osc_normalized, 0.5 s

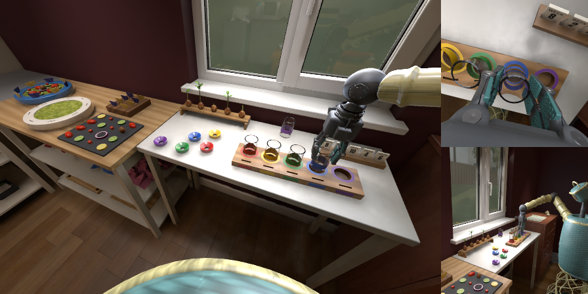R 617 -231 898, 0 1 -100, -17 -99 -1, 50. Base. Camera 132 19 1298, 73 17 -67, 23 -97 0

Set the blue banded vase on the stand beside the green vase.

[0.002, 0.000, -0.080, 0.000, 0.000, 0.000, 0.21, 0.000, 0.000, 0.000]
